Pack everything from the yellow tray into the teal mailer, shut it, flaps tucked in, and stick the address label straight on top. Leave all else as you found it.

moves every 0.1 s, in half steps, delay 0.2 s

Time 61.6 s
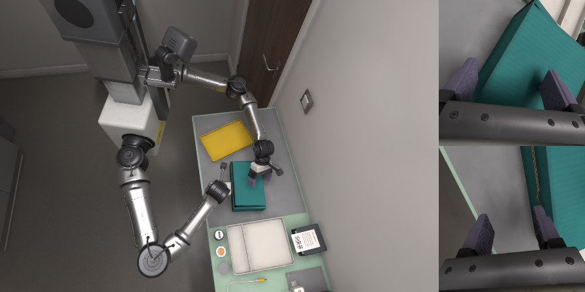C566 R518775321514591539599486497054e456725243 L564783328502576436414468460091e535737434

R551494460533542512500 L497510501501500474500
R552496463533542512500 L497508501502500479500
R552494463533542512500 L499506502502500487500
R550496462533542512500 L499506502
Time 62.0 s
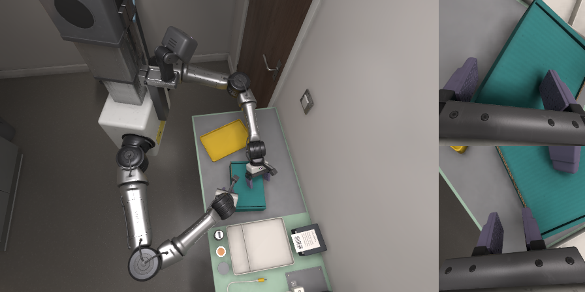C566 R526772313518583553596498471030e451726242 L563784328518574436410486459090e536733435

R551494460533542512500e498502499 L499494502502500501500
R553496461534542511500 L501480503502500508500
R554496459534542511500 L499464509501500513500
R552498458533542512500 L495458518501500513500
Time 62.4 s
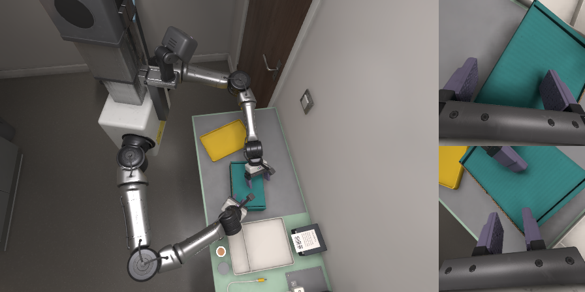C566 R537771304529571564582517445030e450728241 L563784328521574436409490459090e536731436

R550502459533540512500 L485466536502500508500
R547510459533542512500 L479476549
R545514458534542511500 L475482558
R546516456534542511500 L475484558e502480562
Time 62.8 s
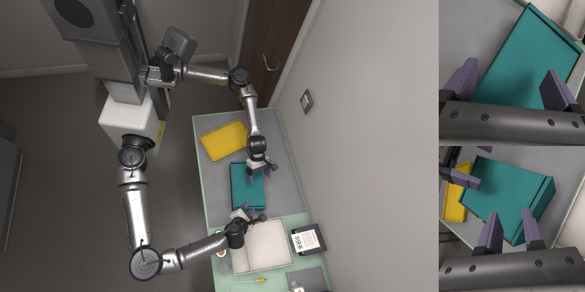C566 R548770296543558569560539430030e450730242 L562776332515576436410483459090e537728440

R546518454533542512500 L478488550e500482550
R546516454533542512500 L484490538499502502500e499486538
R546516454533542512500 L490496522
R544516453533542512500 L496498509
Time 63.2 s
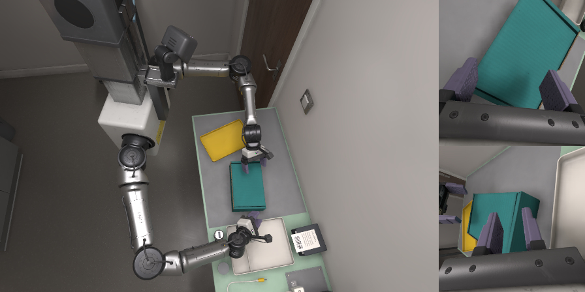C566 R558773287560546566533561428030e452733242 L557773344515576436410483459090e537723453

R547516452533542512500
R547518452533542512500
R550520454533542512500
R555524455533542512500
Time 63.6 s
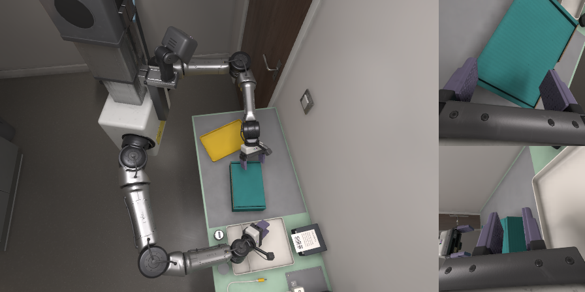C566 R568777277574537555505579439030e455737244 L555772347514575436410483459090e537723456

R562524455534542511500
R565526457533542512500
R566528460531540511500
R562524462529538510500
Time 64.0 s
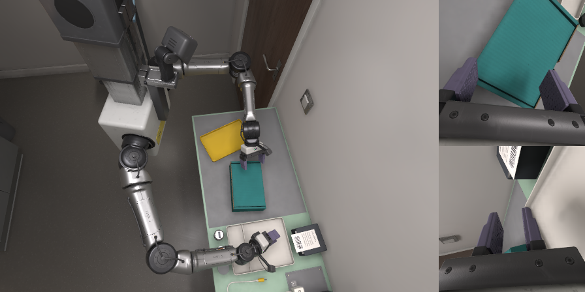C566 R580782267586533539482591463030e462742247 L555772347514575436410483459090e537723456

R543520471520528509500
R527512482513518506500
R514506490506510502500
hold
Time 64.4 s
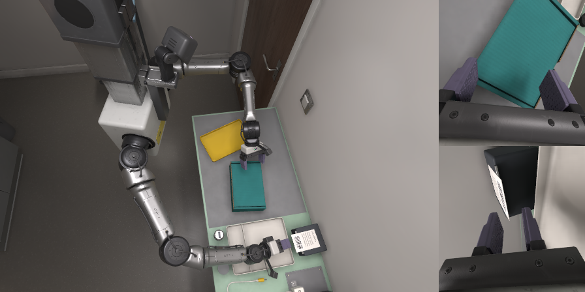C566 R592787259591534523468594489030e472744252 L555772347514575436410483459090e537723456

hold
hold
R506500502
R515500503
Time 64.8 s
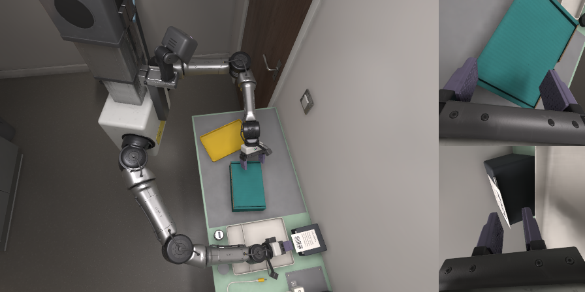C566 R594788258592534520467594493030e474745253 L555772347514575436410483459090e537723456

R529498507 L500500500
R538498509
R539498510
R533500508
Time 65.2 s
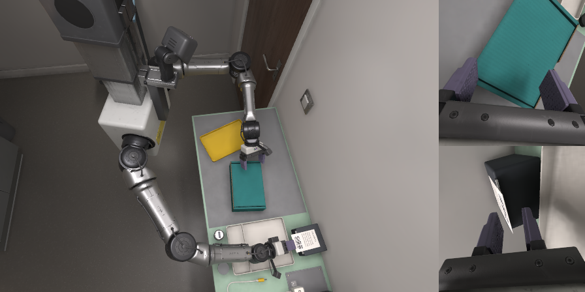C566 R598787259592534520467594493030e477745255 L555772347514575436410483459090e537723456

R523500506
R513500502
hold
hold
